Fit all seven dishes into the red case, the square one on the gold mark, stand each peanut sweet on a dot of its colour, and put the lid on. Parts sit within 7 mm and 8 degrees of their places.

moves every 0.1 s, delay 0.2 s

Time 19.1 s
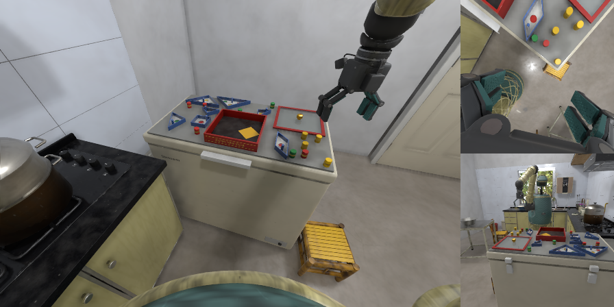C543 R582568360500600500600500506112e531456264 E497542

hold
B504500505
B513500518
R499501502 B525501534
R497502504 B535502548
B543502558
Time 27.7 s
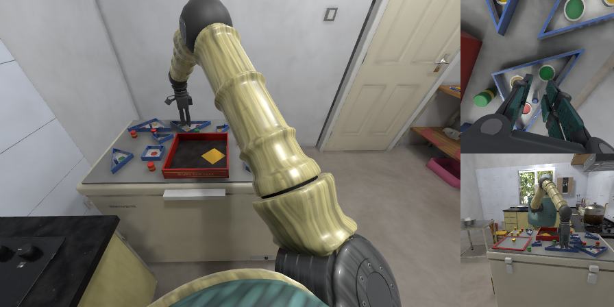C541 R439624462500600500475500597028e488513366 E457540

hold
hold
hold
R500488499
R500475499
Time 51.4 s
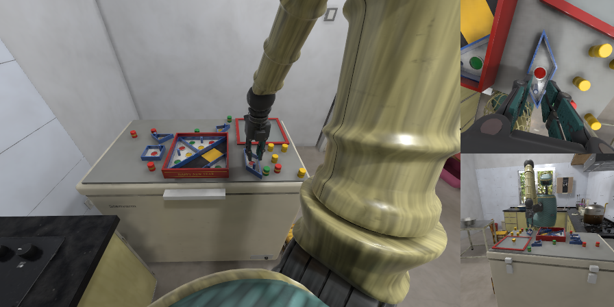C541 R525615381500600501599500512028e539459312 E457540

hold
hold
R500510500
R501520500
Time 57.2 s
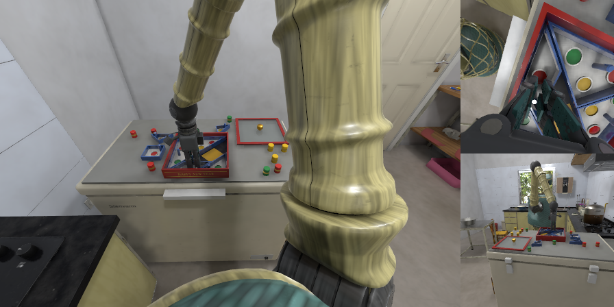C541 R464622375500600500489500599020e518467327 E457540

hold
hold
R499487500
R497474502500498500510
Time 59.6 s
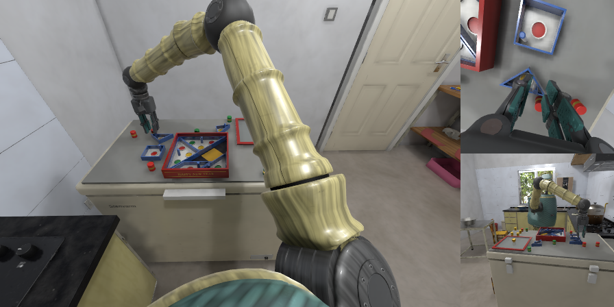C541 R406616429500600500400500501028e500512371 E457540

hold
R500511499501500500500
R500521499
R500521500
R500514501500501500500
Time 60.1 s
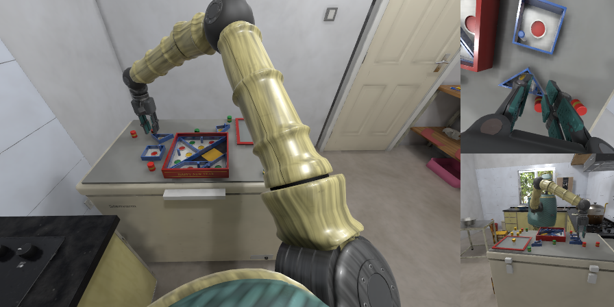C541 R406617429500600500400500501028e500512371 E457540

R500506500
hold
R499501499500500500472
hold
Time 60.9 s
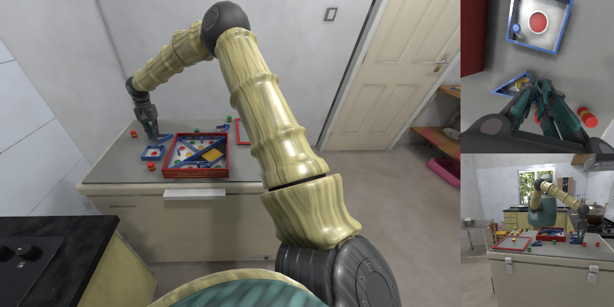C541 R406624429500600500400500502011e498515372 E457540

R500487500
R500472500
R504459499
R510454497500502499500
R525462496500514499500
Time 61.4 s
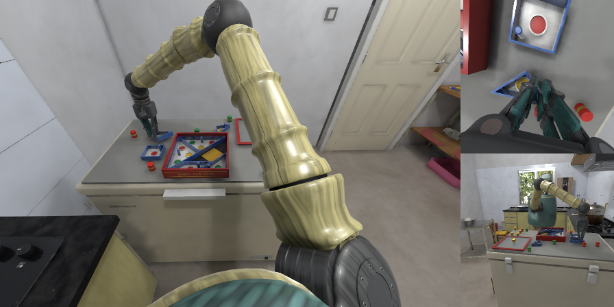C541 R406617429500600500400500502011e501510370 E457540

R541474495500528500500
R554486494500534500500
R560494493500535500500
R561499492500536500500
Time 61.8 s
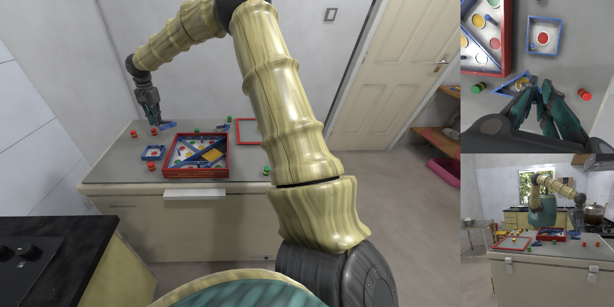C541 R416603428500600501403499523011e510501365 E457540

R562500492499537499500
R562499491499537499500
R562499492500537499500
R563499492500537499500
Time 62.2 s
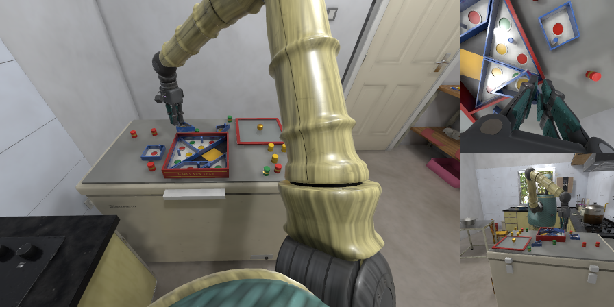C541 R443602425499600501429499571011e526488357 E457540

R562500492499536499500
R557505493499531499500
R550510494500525499500
R536513496500515499500
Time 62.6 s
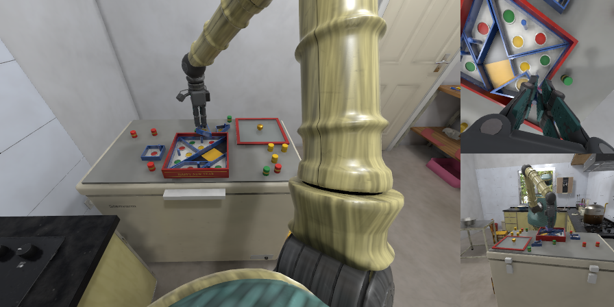C541 R474602421499600500484499599011e539476344 E457540

R522512497
R511510498
R504507499
R500504500
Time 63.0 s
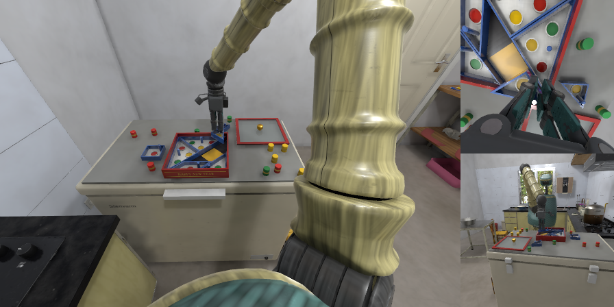C541 R487607420499600500502500600011e542475342 E457540

R500502500
R500501500
hold
hold
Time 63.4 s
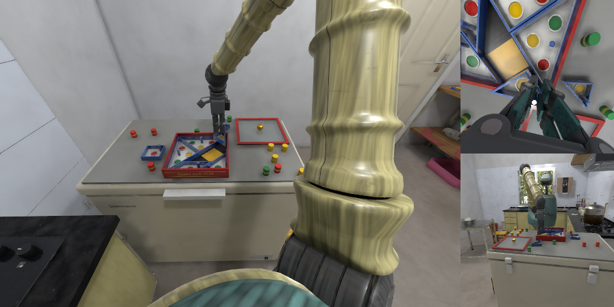C541 R488610420500600500502500600011e542475343 E457540

hold
R499505499
R500510500
R502512501
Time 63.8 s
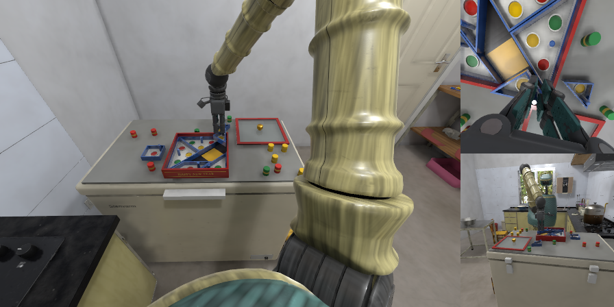C541 R488611420500600500502500600011e542476344 E457540

R503512501
R502511500
R501510500
R500512501
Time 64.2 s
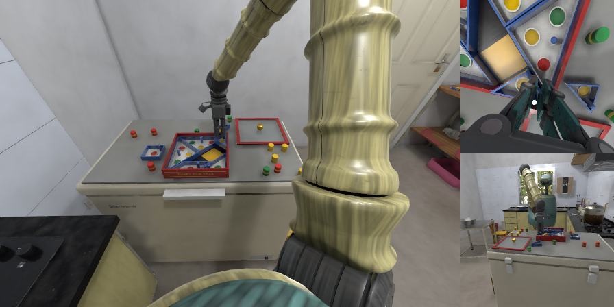C541 R489616420500600500502500600011e541478346 E457540

R500513501
R500510501
R500506500
hold
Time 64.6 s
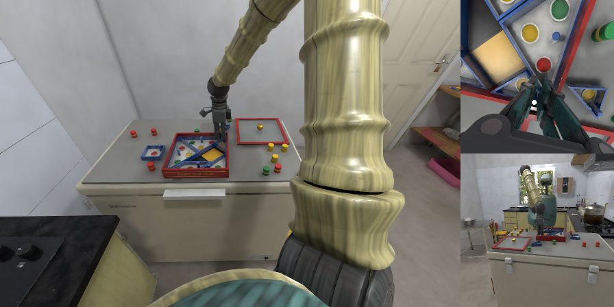C541 R489622420500600500502500600011e539480349 E457540

hold
hold
R500500499500500500510
R500499499500500500507
hold
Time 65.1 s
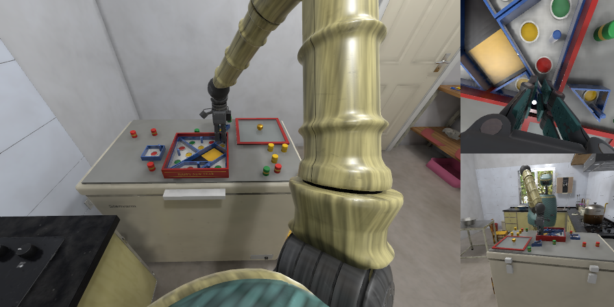C541 R489622421500600500502500600011e539480349 E457540

hold
hold
hold
R499488500
R497476499500499500510
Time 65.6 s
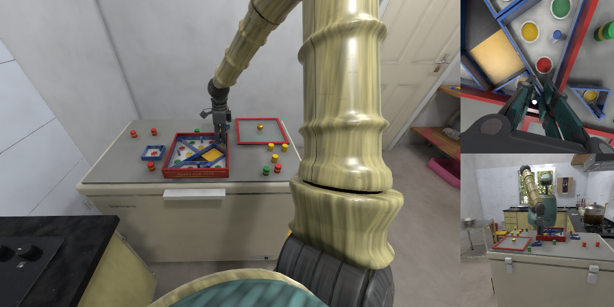C541 R489622420500600500502500600018e539480349 E457540

R487470496500492500500
R473471493500484500500
R458481491500477500500
R449492489500471500500
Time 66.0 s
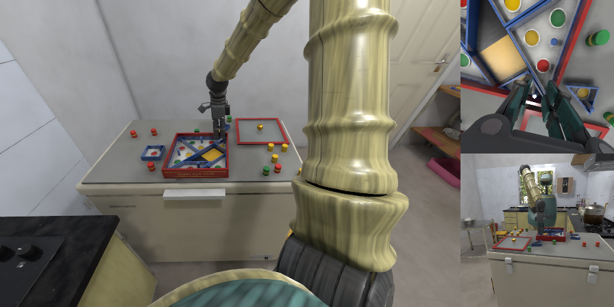C541 R487614420499600500496500600028e541477346 E457540

R445499487500469500500
R444501487500468500500
R444501487500468500500
R445501487500468500500
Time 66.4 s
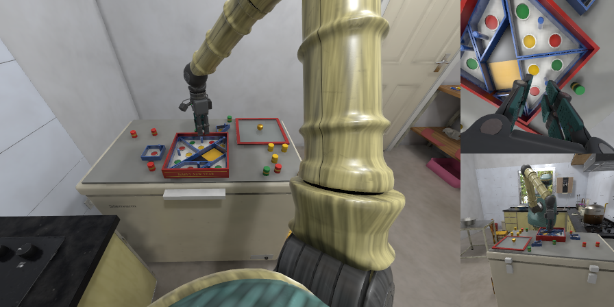C541 R463609415500600500451500587028e534481350 E457540

R445501486500468501500
R445502487500469501500
R448505488500471500500
R453509489500476501500
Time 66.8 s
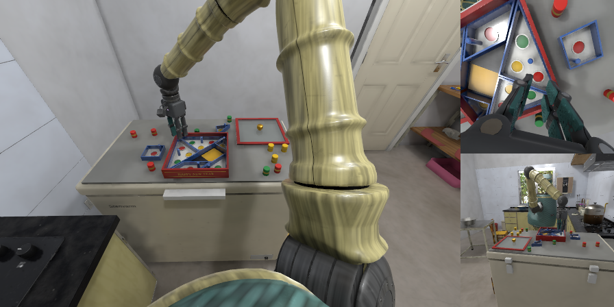C541 R439609409500600500416500554028e523487356 E457540

R465511491500486501500
R477511495500495501500
R487509497
R494507498
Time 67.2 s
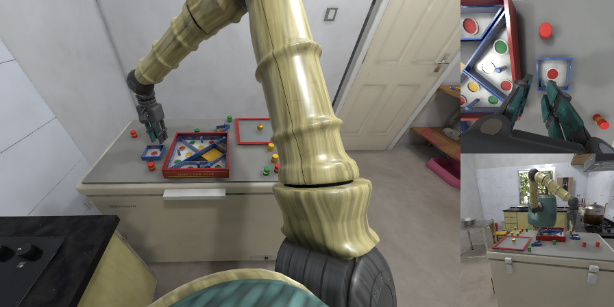C541 R420613404501600501404500527028e512493359 E457540

R498505499
R500503500
R500502500
hold
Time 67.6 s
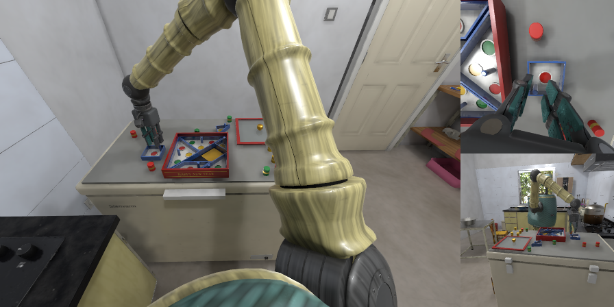C541 R418616404500600500404500527028e510494360 E457540

hold
hold
R500509500
R499519500499501500500
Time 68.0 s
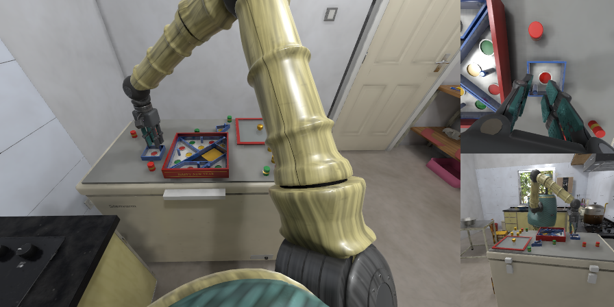C541 R418616404500600500404500527028e510494360 E457540

R499520500
R500513500
R501506499
hold
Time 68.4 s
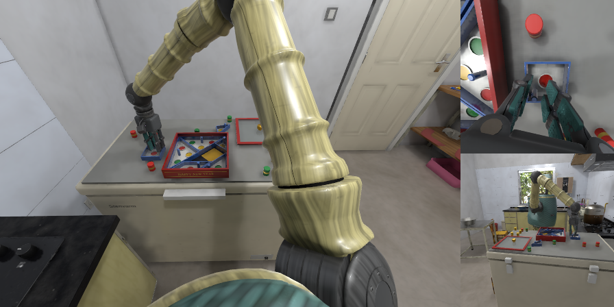C541 R418623404500600499404500528028e508497362 E457540

hold
R500500500500500500472
hold
hold
hold
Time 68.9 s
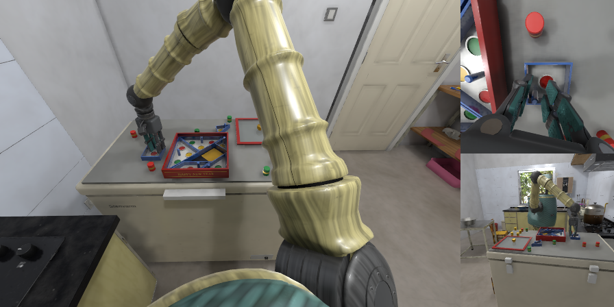C541 R418624404500600500404500528027e508498362 E457540

hold
hold
R500487499
R501473499
R507460498
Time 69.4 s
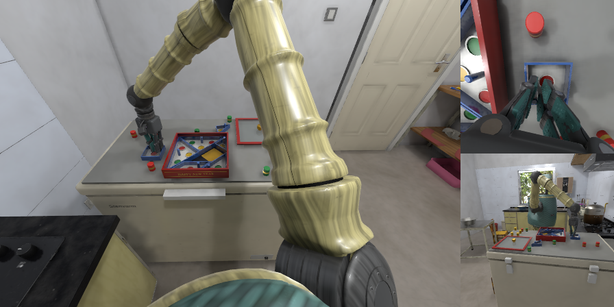C541 R418624404500600499404500528011e509497362 E457540

R518455497500503500500
R535463496500512500500
R549476494500521499500
R555487493500523499500
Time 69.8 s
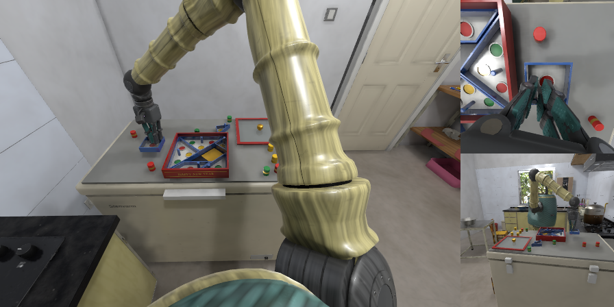C541 R424607403499600500405499532011e520487356 E457540

R558495493500522499500
R559499493500522499500
R559500493500521499500
R559500493500521500500
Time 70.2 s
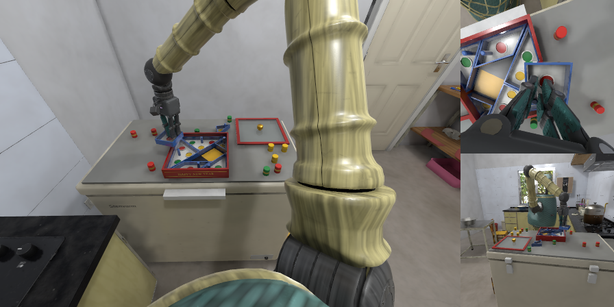C541 R448602401499600500421499562011e536477346 E457540

R558502493500521500500
R553506493500518499500
R544511494500513499500
R530512496
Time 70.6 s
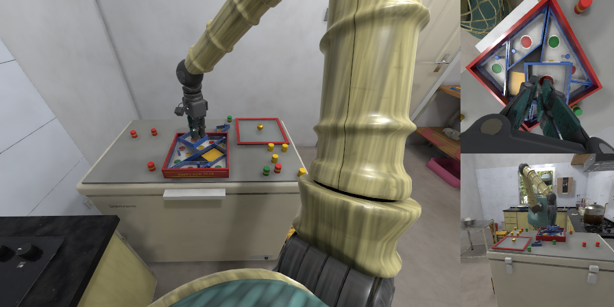C541 R471603398499600501442499581011e547473339 E457540

R518511498500502499500
R509509499
R503506499
R501503499
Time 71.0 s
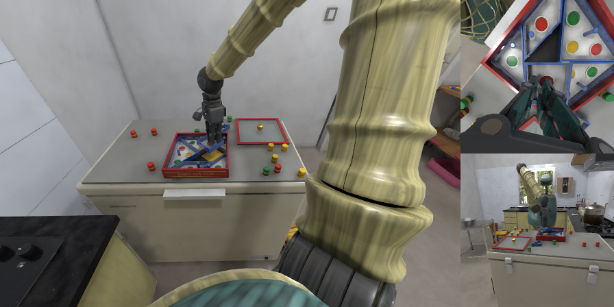C541 R485608396500600501452499588011e553471335 E457540

R500502500
hold
hold
hold
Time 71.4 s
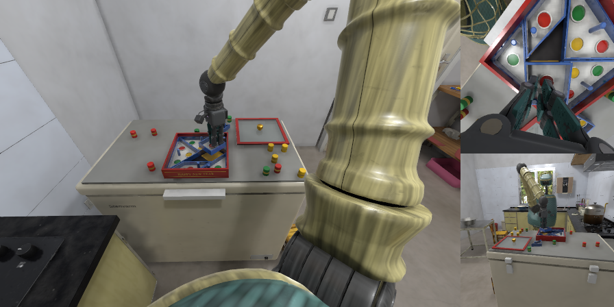C541 R486610396500600501452499588011e553472336 E457540

R499505499499499500500
R499511500
R501513500
R502511500
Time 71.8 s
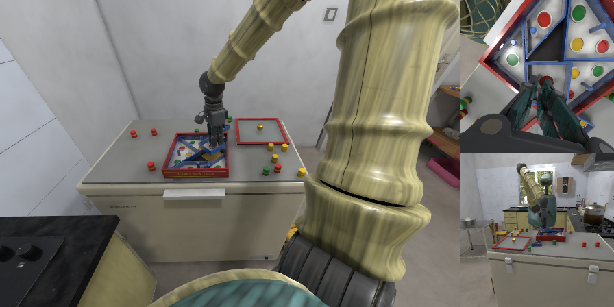C541 R486611396500600500451500587011e553472337 E457540

R502509499
R501510499
R500512501
R500513501
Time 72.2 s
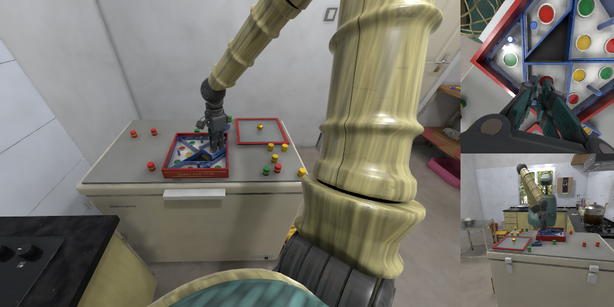C541 R487616396500600500451500587011e551474340 E457540

R500510500
R500505500
R500501499
R500500499
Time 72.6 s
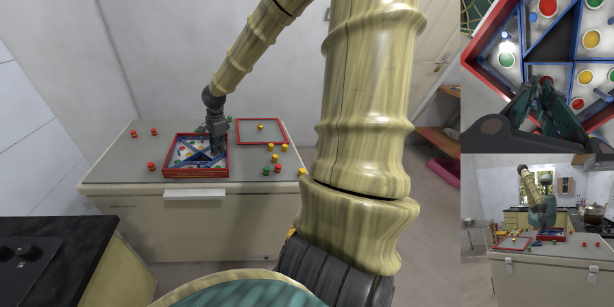C541 R487622397500600499451501587011e549476343 E457540

hold
hold
R500500500500500500510
R500500500500500500507
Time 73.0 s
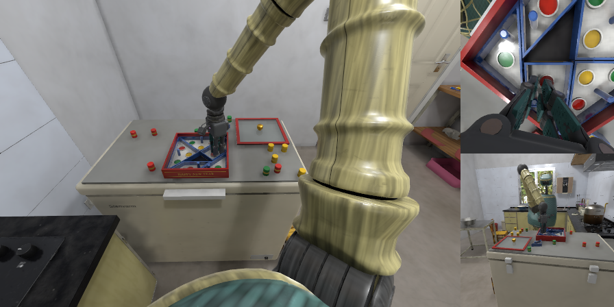C541 R487622397500600500451500587011e548476343 E457540

hold
hold
hold
hold
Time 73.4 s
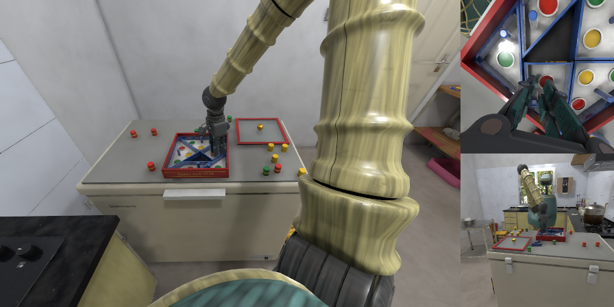C541 R487622397500600500451500587018e548476343 E457540

R499487500
R500475502500501500510
R501470512500509500500e510494490
R501473526500519500500
R502484541500528500500
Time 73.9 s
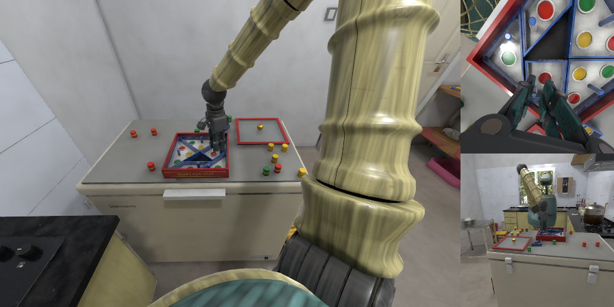C541 R487615398500600500453500588024e551474340 E457540

R503494551500534500500
R503499555500536500500
R503500555500537499500
R503500555500537499500
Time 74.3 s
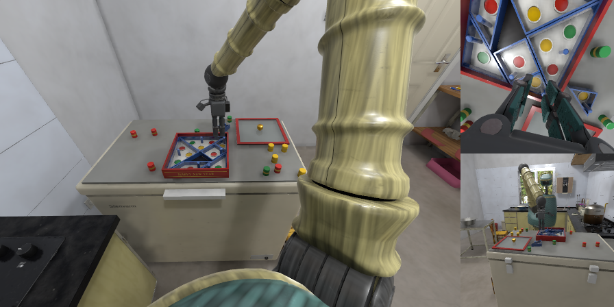C541 R488609417499600500496500600028e546474341 E457540

R503500554501537500500
R503503553501537500500
R503505551501534500500
R502509541501521499500
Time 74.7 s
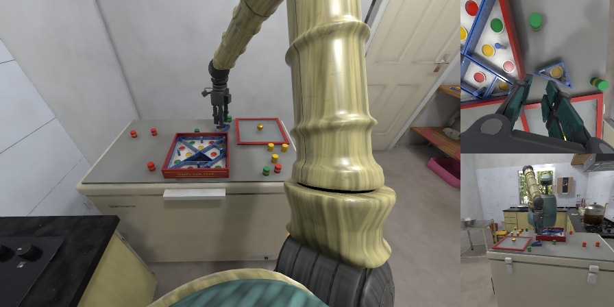C541 R490609444499600499557501582028e529484353 E457540

R502511529501508500500
R502509516
R501507507
R499505502
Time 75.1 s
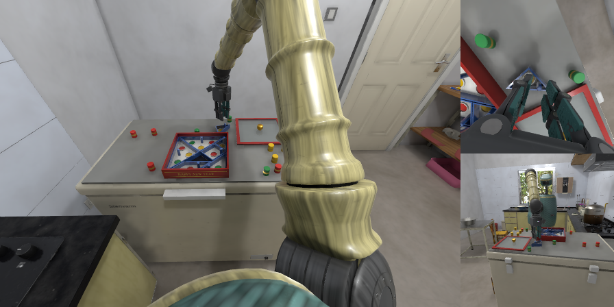C541 R491613457500600499572501569028e523491360 E457540

R499503500
R500501499
R500500499
hold
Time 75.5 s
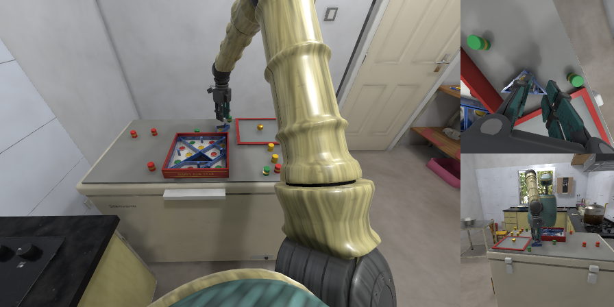C541 R491616459499600500572501570028e523493362 E457540

hold
R501510499501500499500
R502520500
R500521500
R500515500
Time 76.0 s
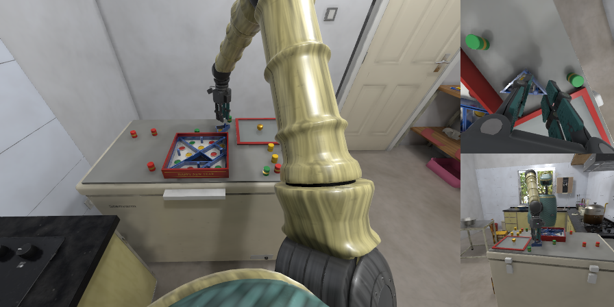C541 R491617459500600500572500570028e522494362 E457540

R500507499
hold
hold
R500500500500500500472
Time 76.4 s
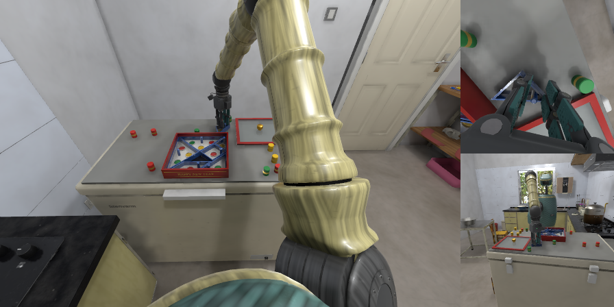C541 R491624459500600500572499570028e521497365 E457540

hold
hold
R499499499
hold
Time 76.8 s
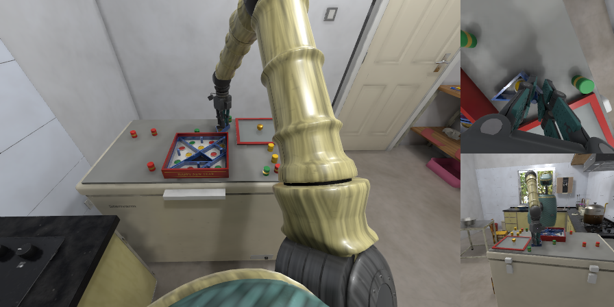C541 R491624459500600500572500570011e522497365 E457540

hold
hold
R500486499
R500471499
R499459494
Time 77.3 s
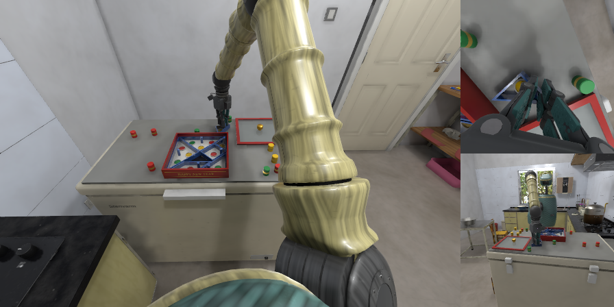C541 R491624459500600501572499570011e521497365 E457540

R497455486500502500500
R493463470500513500500
R489475452500525500500
R486487442500528500500
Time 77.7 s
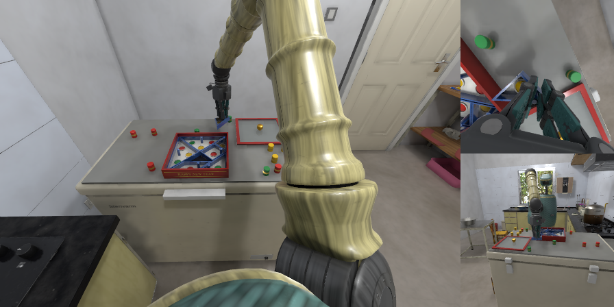C541 R491609456500600501573499569011e523489357 E457540

R485495440499527500500
R486500440498527500500
R486502440498527500500
R485501439499527500500
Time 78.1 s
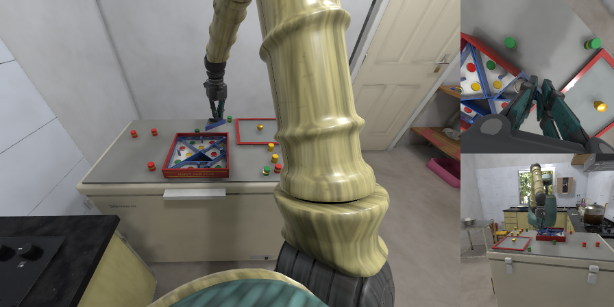C541 R485602433500600502593500536011e514475338 E457540

R486501440499527500500
R487505445499523500500
R489511453499518500500
R492513466499510500500
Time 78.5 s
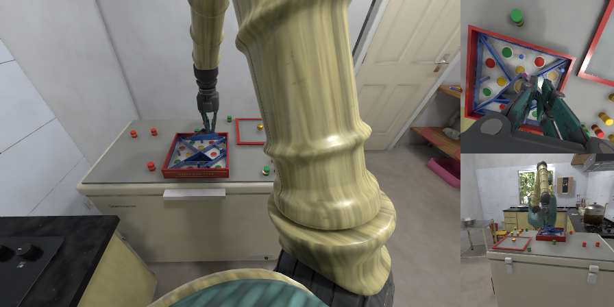C541 R479602407500600501600500495011e501467316 E457540

R494512478499503500500
R497510489
R499507496
R499504499
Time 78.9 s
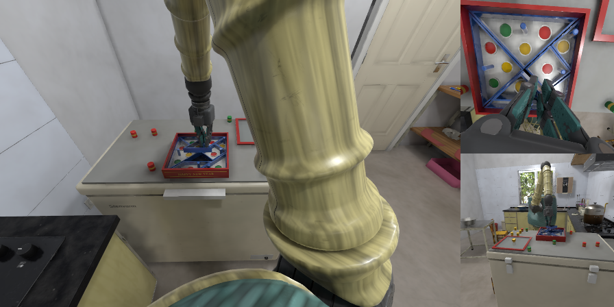C541 R475607391500600501598500478011e493465306 E457540

R500502499
R500501500
hold
hold
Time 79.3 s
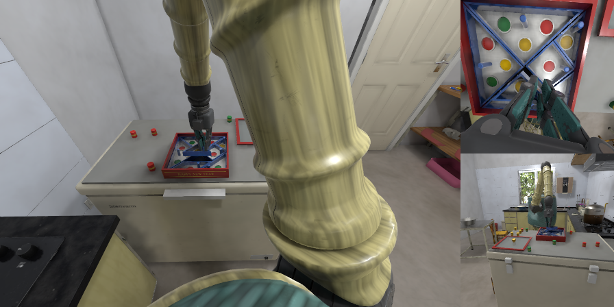C541 R475610390500600501598500478011e493466307 E457540

hold
R500504500
R500509500
R500512500
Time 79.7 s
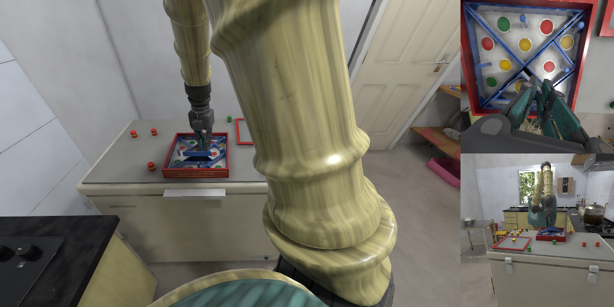C541 R475610390500600501598500478011e493466307 E457540

R500511500
R500510499501500501500
R500511499
R500512500
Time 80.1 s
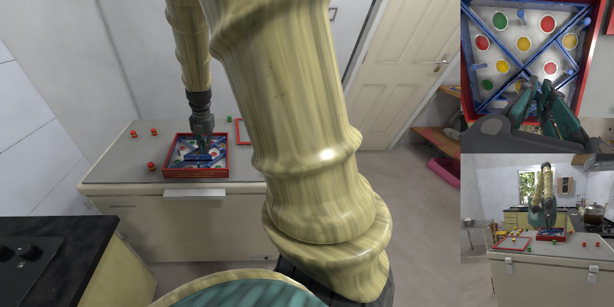C541 R475616390500600501598501478011e492468311 E457540

R499513501
R499510500
R500506499
hold
